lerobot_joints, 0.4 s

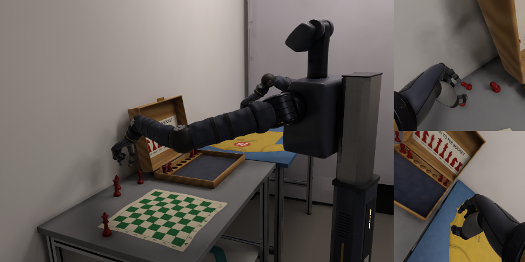R joints 73 59 -62 113 68 -74 32, 543 -223 223, 0 0 -100, 94 34 0, 22, tips 15 21 124, 15 73 125, 6 43 74, -10 40 66, -21 39 59. L joints 67 53 -64 67 53 -58 36, 689 455 120, 4 0 -100, -95 -32 -4, 20, tips 15 -22 124, 15 -72 126, 6 -44 74, -10 -40 66, -21 -40 59. Torso joints 682. Base. Camera -555 1191 608, 71 -67 -24, -69 -72 -4
{"right_j1.pos": 73.1, "right_j2.pos": 58.8, "right_j3.pos": -62.4, "right_j4.pos": 113.4, "right_j5.pos": 67.9, "right_j6.pos": -73.6, "right_j7.pos": 32.4, "right_grip.pos": 23, "right_thumb_x.pos": 15.2, "right_thumb_y.pos": 21.2, "right_thumb_z.pos": 124.1, "right_index_x.pos": 15.0, "right_index_y.pos": 72.7, "right_index_z.pos": 125.4, "right_middle_x.pos": 6.1, "right_middle_y.pos": 43.1, "right_middle_z.pos": 73.7, "right_ring_x.pos": -10.1, "right_ring_y.pos": 40.4, "right_ring_z.pos": 66.2, "right_little_x.pos": -21.2, "right_little_y.pos": 39.4, "right_little_z.pos": 59.3, "left_j1.pos": 67.1, "left_j2.pos": 52.8, "left_j3.pos": -63.7, "left_j4.pos": 67.5, "left_j5.pos": 53.3, "left_j6.pos": -58.2, "left_j7.pos": 35.8, "left_grip.pos": 21, "left_thumb_x.pos": 14.8, "left_thumb_y.pos": -22.3, "left_thumb_z.pos": 124.4, "left_index_x.pos": 15.2, "left_index_y.pos": -71.9, "left_index_z.pos": 125.8, "left_middle_x.pos": 6.4, "left_middle_y.pos": -43.7, "left_middle_z.pos": 74.3, "left_ring_x.pos": -10.2, "left_ring_y.pos": -40.2, "left_ring_z.pos": 65.9, "left_little_x.pos": -21.2, "left_little_y.pos": -39.6, "left_little_z.pos": 59.2, "t1.pos": 682.1, "forward.pos": 0.0, "left.pos": 0.0, "turn_left.pos": 0.0}

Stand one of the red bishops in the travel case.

{"right_j1.pos": 73.1, "right_j2.pos": 58.8, "right_j3.pos": -62.4, "right_j4.pos": 113.4, "right_j5.pos": 68.0, "right_j6.pos": -73.7, "right_j7.pos": 32.4, "right_grip.pos": 23, "right_thumb_x.pos": 15.3, "right_thumb_y.pos": 21.2, "right_thumb_z.pos": 124.2, "right_index_x.pos": 14.7, "right_index_y.pos": 71.5, "right_index_z.pos": 125.3, "right_middle_x.pos": 5.7, "right_middle_y.pos": 43.6, "right_middle_z.pos": 73.8, "right_ring_x.pos": -10.2, "right_ring_y.pos": 40.4, "right_ring_z.pos": 66.4, "right_little_x.pos": -20.9, "right_little_y.pos": 39.5, "right_little_z.pos": 59.3, "left_j1.pos": 68.7, "left_j2.pos": 45.8, "left_j3.pos": -62.7, "left_j4.pos": 49.8, "left_j5.pos": 56.0, "left_j6.pos": -52.1, "left_j7.pos": 24.6, "left_grip.pos": 21, "left_thumb_x.pos": 14.7, "left_thumb_y.pos": -22.6, "left_thumb_z.pos": 124.4, "left_index_x.pos": 14.3, "left_index_y.pos": -71.0, "left_index_z.pos": 125.7, "left_middle_x.pos": 6.4, "left_middle_y.pos": -43.8, "left_middle_z.pos": 74.5, "left_ring_x.pos": -10.3, "left_ring_y.pos": -40.1, "left_ring_z.pos": 65.8, "left_little_x.pos": -20.9, "left_little_y.pos": -39.6, "left_little_z.pos": 59.3, "t1.pos": 682.1, "forward.pos": 0.0, "left.pos": 0.0, "turn_left.pos": 0.0}
